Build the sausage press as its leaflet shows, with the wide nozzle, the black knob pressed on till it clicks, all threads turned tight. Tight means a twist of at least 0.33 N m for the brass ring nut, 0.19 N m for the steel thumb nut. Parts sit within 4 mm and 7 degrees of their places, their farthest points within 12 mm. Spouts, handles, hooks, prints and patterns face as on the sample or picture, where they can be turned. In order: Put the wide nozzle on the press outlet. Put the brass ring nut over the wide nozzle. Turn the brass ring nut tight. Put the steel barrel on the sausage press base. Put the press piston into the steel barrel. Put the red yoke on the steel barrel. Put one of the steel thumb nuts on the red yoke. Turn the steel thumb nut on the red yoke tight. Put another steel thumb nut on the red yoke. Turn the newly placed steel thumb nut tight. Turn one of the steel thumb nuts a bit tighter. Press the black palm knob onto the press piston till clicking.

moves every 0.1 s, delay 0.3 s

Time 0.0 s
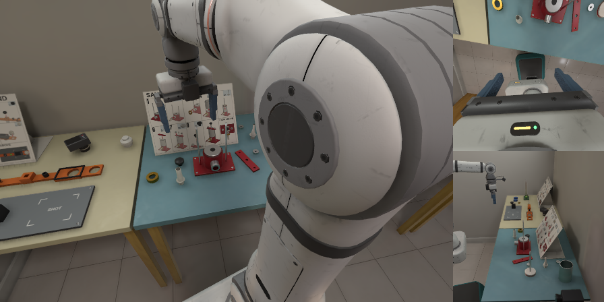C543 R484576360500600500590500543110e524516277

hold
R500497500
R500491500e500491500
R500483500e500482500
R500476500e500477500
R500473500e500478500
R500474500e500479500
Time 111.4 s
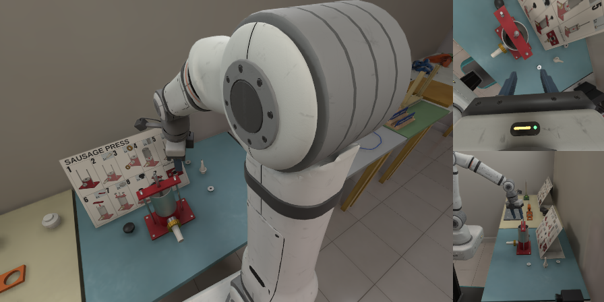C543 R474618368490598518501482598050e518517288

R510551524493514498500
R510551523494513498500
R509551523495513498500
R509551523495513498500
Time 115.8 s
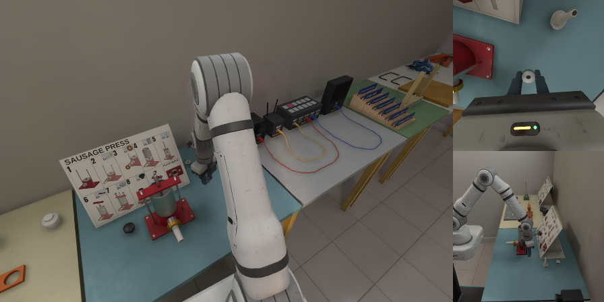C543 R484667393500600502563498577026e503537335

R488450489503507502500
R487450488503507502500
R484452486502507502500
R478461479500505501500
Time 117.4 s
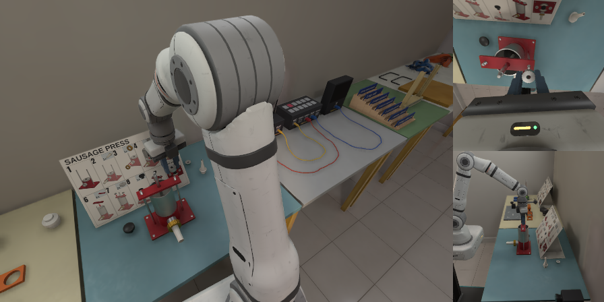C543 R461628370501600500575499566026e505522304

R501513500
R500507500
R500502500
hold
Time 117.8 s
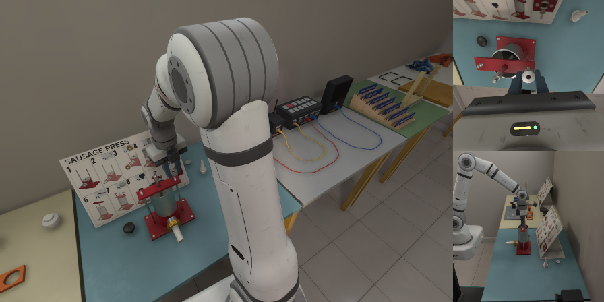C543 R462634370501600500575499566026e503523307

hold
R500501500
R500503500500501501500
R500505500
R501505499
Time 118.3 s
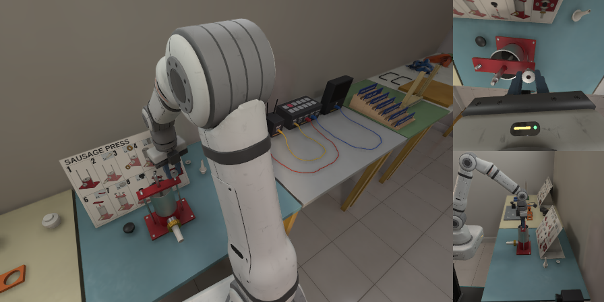C543 R461635370501600500575499566026e503523307

R501505499
R500505500
R500506500
R500506499
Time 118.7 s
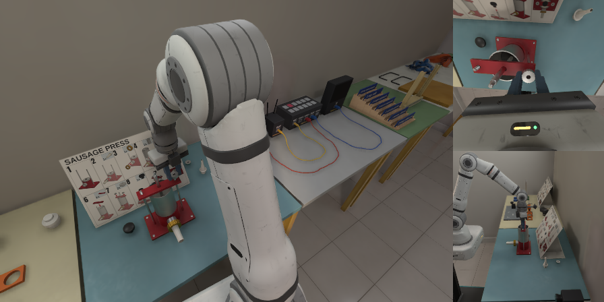C543 R462637370499600500576500565026e503523308

R500504499
hold
R501500499
hold
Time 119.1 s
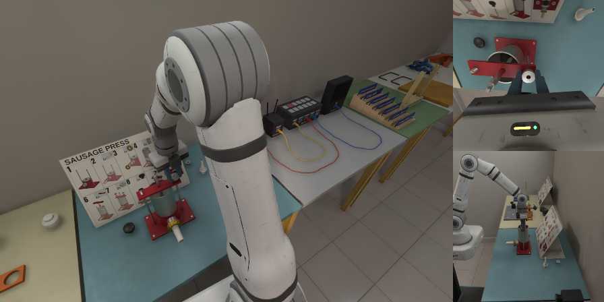C543 R461639370500600500576500565026e502524309

hold
R500500500500500500500
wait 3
R500500500500500500510
hold
hold
R500499500
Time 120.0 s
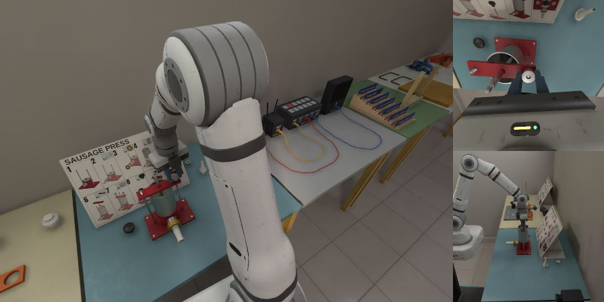C543 R461639370500600500576500565026e502524309

hold
hold
R499500501
R495501506
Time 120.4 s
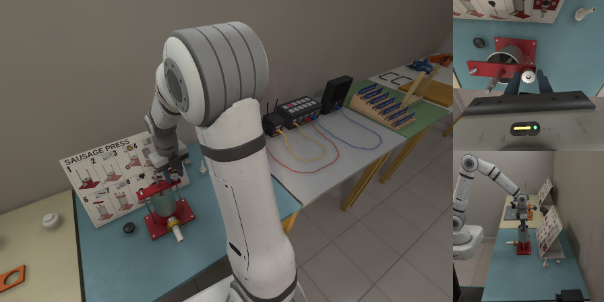C543 R461639370500600500576500565036e502524309

R491501508
R490501504
R496500494
R510499482
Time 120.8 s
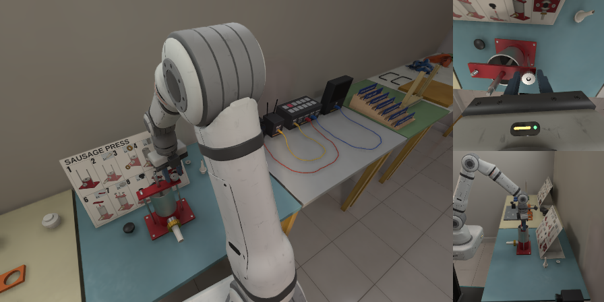C543 R459640372500600500576500565036e501525311

R520499478
R519499488
R509499507
R493501523
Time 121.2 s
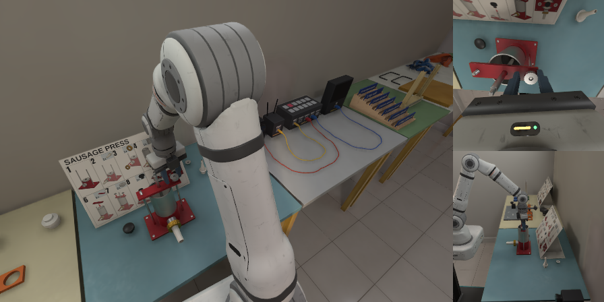C543 R462640367500600501576500565036e503523307

R482501522
R481500512
R491500493
R507499477500500500500
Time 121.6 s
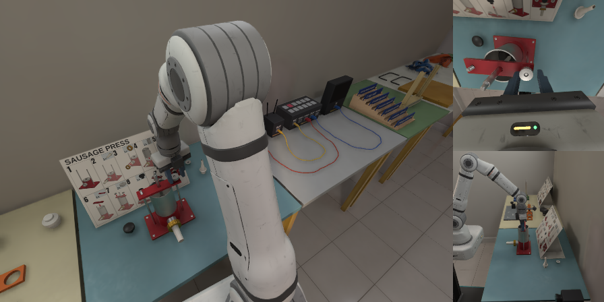C543 R461640372500600500576500565036e501525311

R519499477
R519499489
R509499507
R493501523
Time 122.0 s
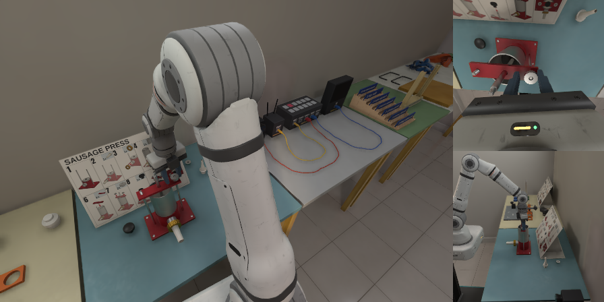C543 R462640367500600500576500565036e502523307

R481501522
R481501512
R491500492
R507498477
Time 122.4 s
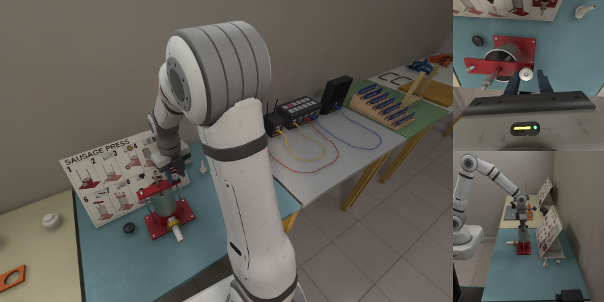C543 R461640373500600500576501565036e501525312

R519499478
R519499488
R509499507
R494501523
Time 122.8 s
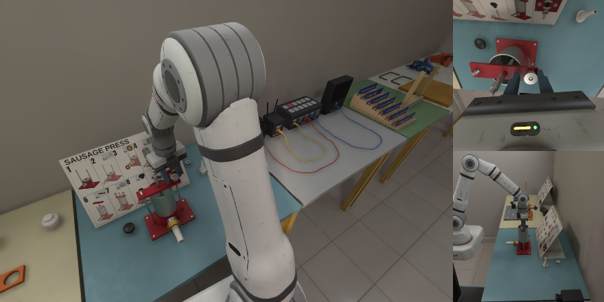C543 R462640367500600500576500565036e502523307

R482501522
R481501512
R491500494
R507499477
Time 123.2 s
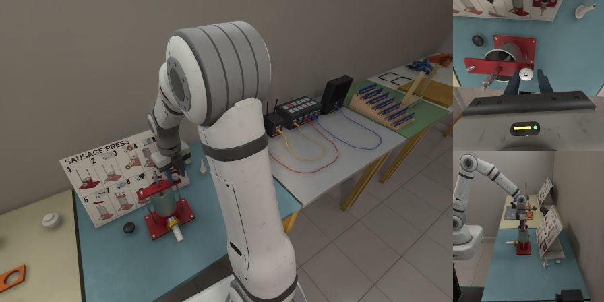C543 R461639372499600499576501565036e501525312

R519499477
R519499488
R509499508
R493501523
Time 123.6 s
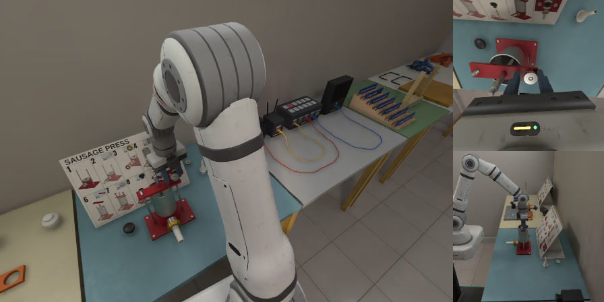C543 R462640367500600500576500565036e502523307

R482501522
R481500512
R491500494
R507499477
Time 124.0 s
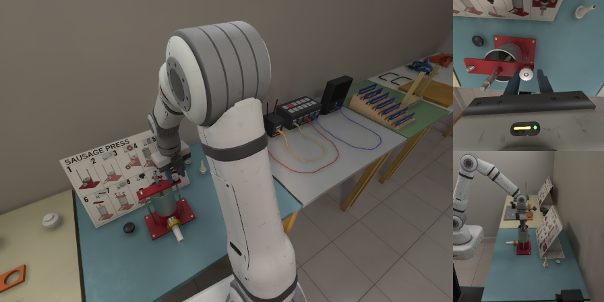C543 R461640372499600499576501565036e501525312

R519499477
R519499488
R509499506
R493501522
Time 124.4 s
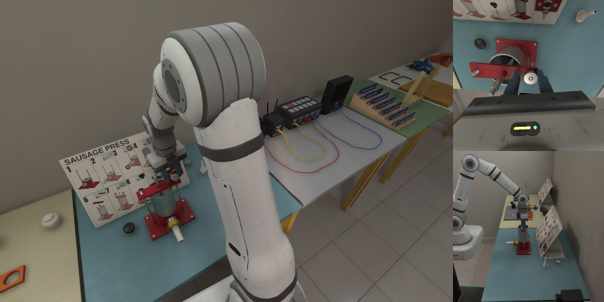C543 R462640367500600500576500565036e502523307

R482501522
R481501512
R491500493
R507498477
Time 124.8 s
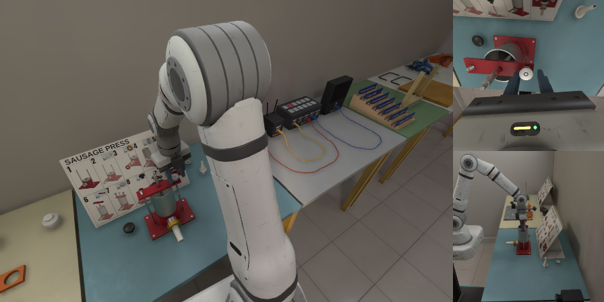C543 R461640373499600500576501565036e501525311

R516499479
R508499493
R498500509
R497501511
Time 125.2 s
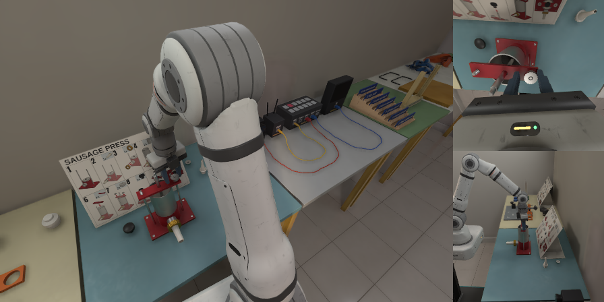C543 R462640367500600500576500565036e502523307

hold
hold
hold
R495500505
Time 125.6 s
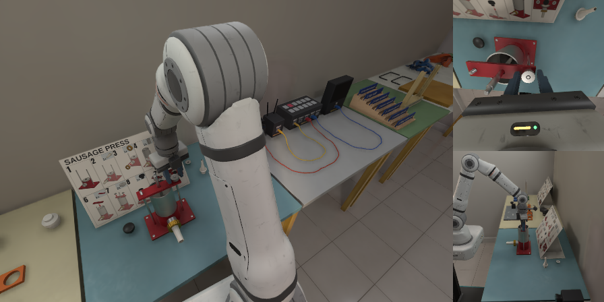C543 R462640370500600500576500565036e502524309

R491500509
R490500506
R493500498
R505499485
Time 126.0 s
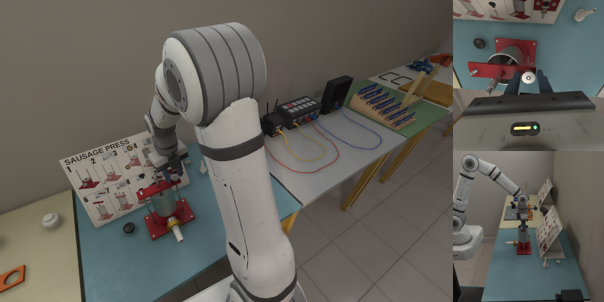C543 R460640372500600500576500565036e501525311

R518499478
R521499484500500500500
R514499501
R498501519
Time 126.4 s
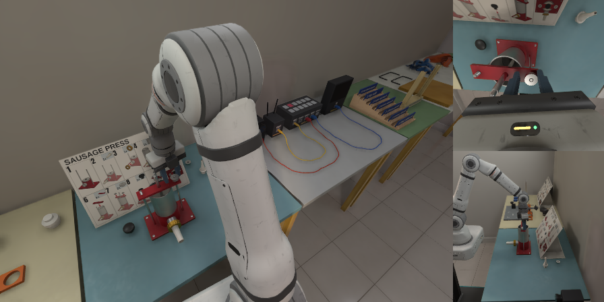C543 R461640367500600500576500565036e502523307

R483501525
R480501516
R487501499
R502499481
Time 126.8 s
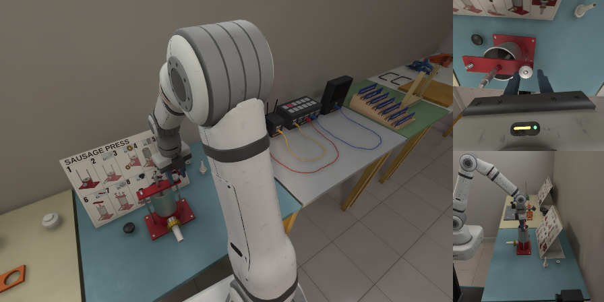C543 R461639372500600500575500566036e502524311

R515498475
R512499487
R501499504
R496500511
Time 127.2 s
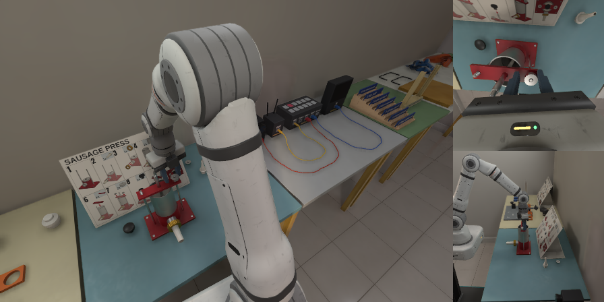C543 R461640368500600501575500566037e502523307

hold
R500499500
hold
hold
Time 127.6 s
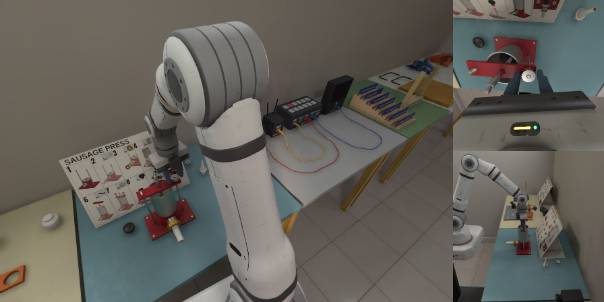C543 R461640369500600500576500565036e502524309

hold
R500488501
R500477506500498500500
R499479523499492501500
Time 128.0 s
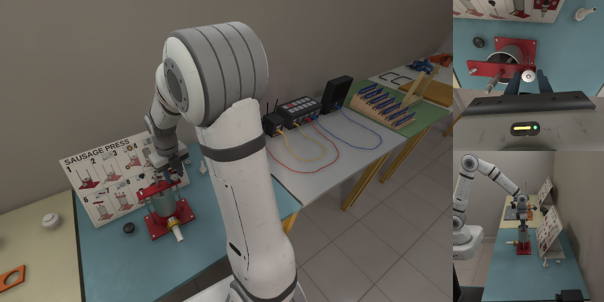C543 R461640370500600500576500565036e502524309

R498489542499486502500
R497498554499483503500
R498500555500481503514
R498500553502481504500
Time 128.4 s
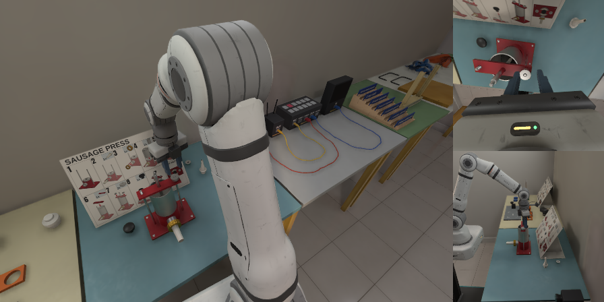C543 R461632379498600499568502573036e502525313

R497500553503481504500
R497501551503481504500
R497500550504480504500
R497500548505481504500
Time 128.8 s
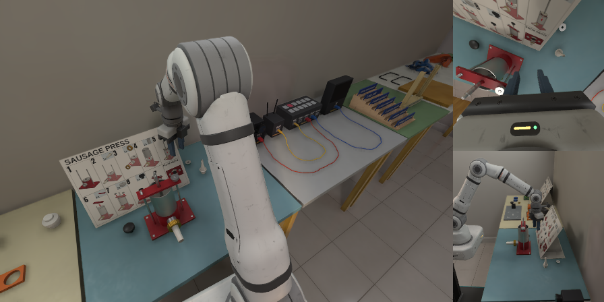C543 R460632402493600499545504589047e499533327

R497500547505481504500
R497503544505481503500
R497505541505481503500
R498510534504481503500
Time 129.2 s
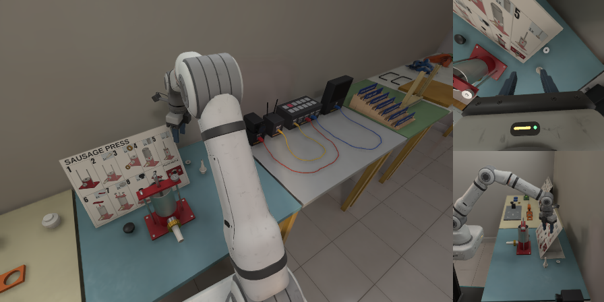C543 R459632422488599502518500598050e498543340

R499516528503481502500
R499524519501481502500
R499530511499480501500
R500535504497480501500
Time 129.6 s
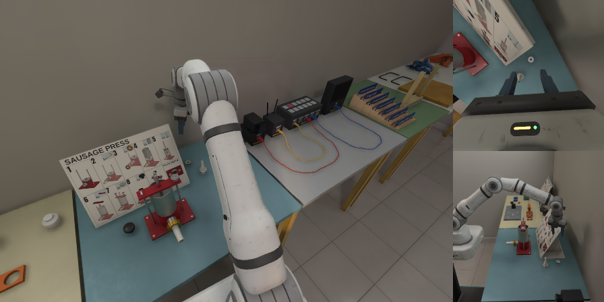C543 R458636437483599503490495599050e497554351

R500538500496481501500
R500540497496481502500
R500540497496481502500
R500540497496481503500
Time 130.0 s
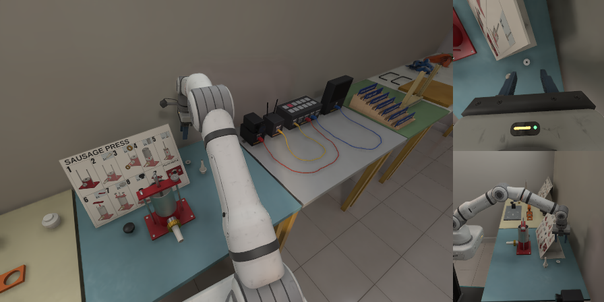C543 R458650440482598494463499593050e496567359

R500539498497482504500
R501533498498485504500
R500525498499488503500
R500517499499492502500
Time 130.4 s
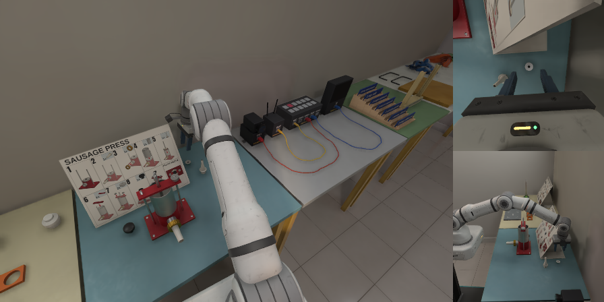C543 R458667439481597483438501579050e495580366

R500511499499495501500
hold
hold
hold
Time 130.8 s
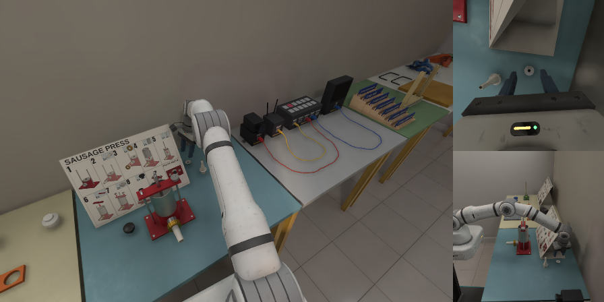C543 R458676439480596479429501570050e495587368

R500509500
R500519501
R500527501
R499529501
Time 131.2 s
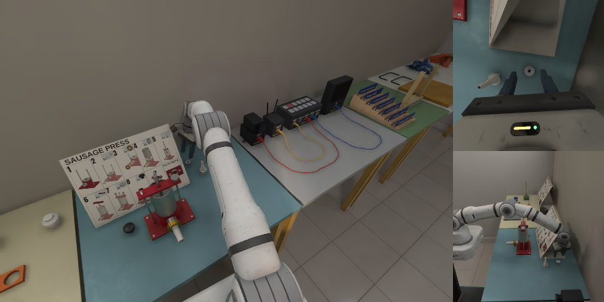C543 R458677439480596479428501570050e495588369

R500524500
R500517499
R500508500
hold
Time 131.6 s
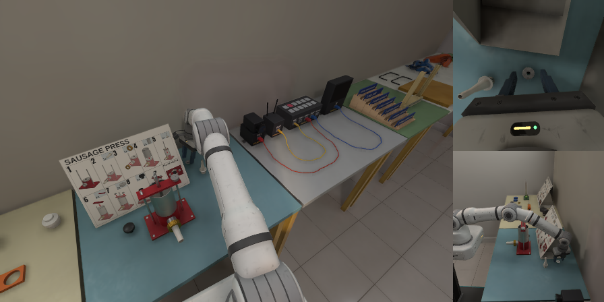C543 R458688439480596479428501570050e494595370

hold
R500499499501500500460
R500499499500500500460
R500499500500500500460
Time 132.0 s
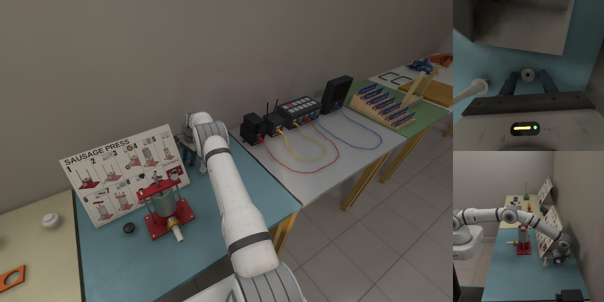C543 R458691439480596479428501570050e494597371

R500500500500500500460
R501500500500500500466
hold
hold
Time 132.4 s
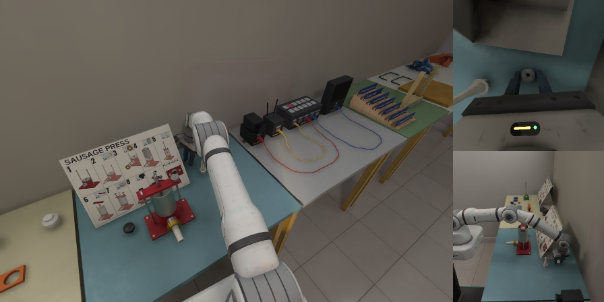C543 R458690439480596479428500570027e494596370

hold
R500488500
R500474500501500501500
R500458501502501501500
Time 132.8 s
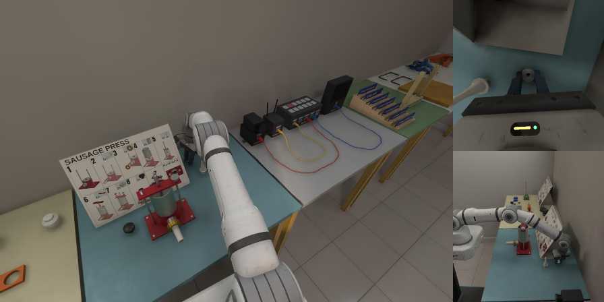C543 R458690439480596479428501570026e494597371

R500448501503502501500
R499444502505503502500
R499443501506503502500
R500443501506503502500
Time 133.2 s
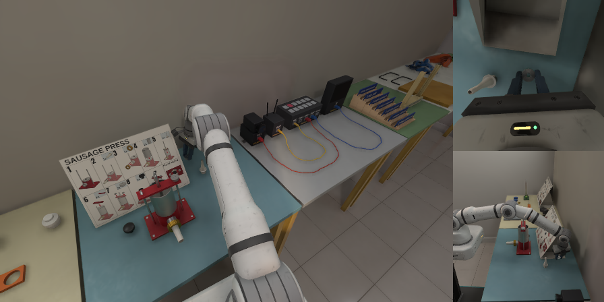C543 R458675439479596482429498571026e495585368

R499443502506503502500
R499444502507503503500
R499444502507503503500
R499443499507503503500
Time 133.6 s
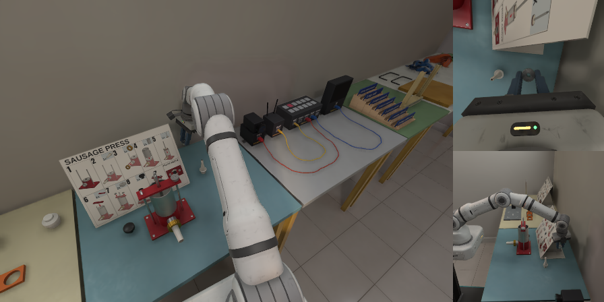C543 R457651440475597492433489573026e498567360

R498445493507503503500
R495452480
R491462466501500501500
R488478454498499500500
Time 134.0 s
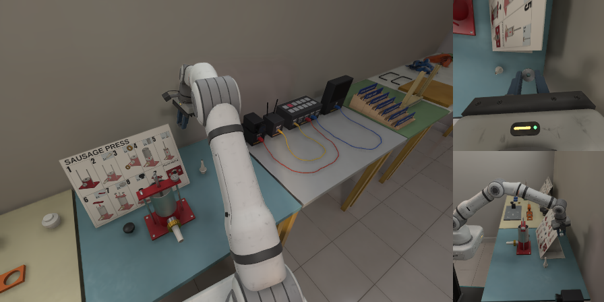C543 R457628439471596503437478575026e500553351

R488490447496498500500
R488497444494497499500
R488498444494497498500
R487499443494496498500
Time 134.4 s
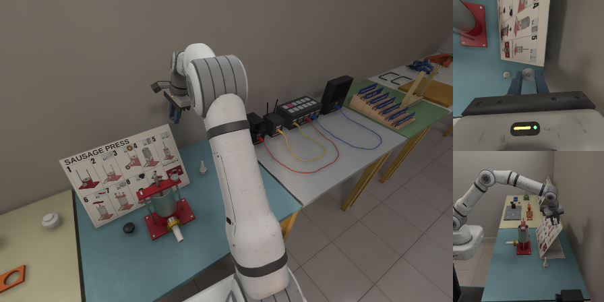C543 R452618422470595502437478574026e501539337

R487499443495496499500
R487500444496496499500
R487500444496495498500
R488499444496494498500
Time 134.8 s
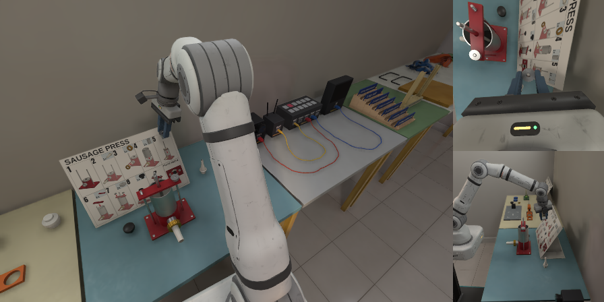C543 R447617398472596494432485572026e501530323

R488499444497494499500
R488499444497494499500
R488501446497494499500
R491512457496495498500
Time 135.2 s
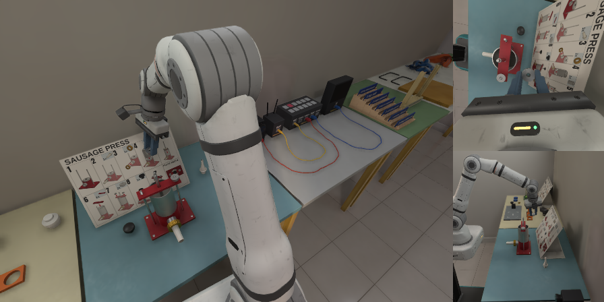C543 R441617374475596487427490567026e502524311

R494522470495497496500
R497524485495499496500
R499520495496500497500
R501510499
